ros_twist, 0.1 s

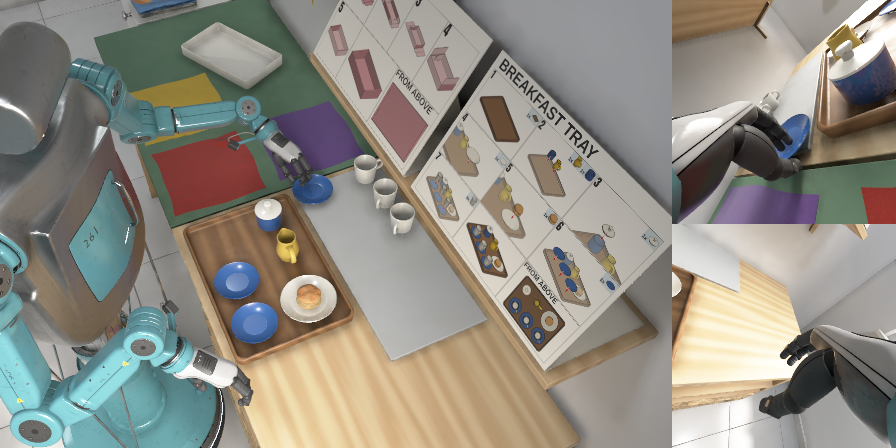R 415 -219 174, 0 0 -100, 100 -6 0, 66, tips 15 6 124, 22 87 126, 4 87 126. L 400 468 31, 31 -14 -94, -86 39 -34, 24, tips 15 -27 125, 21 -66 126, 4 -66 125. Base. Camera 746 -767 1392, -12 62 -77, 98 18 -1

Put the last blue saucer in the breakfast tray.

right_twist: {linear: {x: 0.000, y: 0.000, z: 0.000}, angular: {x: 0.00, y: 0.00, z: 0.00}}
right_gripper: {position: 0.066}
right_thumb: {thumb_x: 0.000, thumb_y: 0.000, thumb_z: 0.000}
right_index: {index_x: 0.000, index_y: 0.000, index_z: 0.000}
right_middle: {middle_x: 0.000, middle_y: 0.000, middle_z: 0.000}
left_twist: {linear: {x: 0.003, y: 0.001, z: -0.005}, angular: {x: -0.16, y: -0.36, z: 0.00}}
left_gripper: {position: 0.024}
left_thumb: {thumb_x: 0.000, thumb_y: 0.000, thumb_z: 0.000}
left_index: {index_x: 0.000, index_y: 0.000, index_z: 0.000}
left_middle: {middle_x: 0.000, middle_y: 0.000, middle_z: 0.000}
cmd_vel: {linear: {x: 0.000, y: 0.000}, angular: {z: 0.00}}
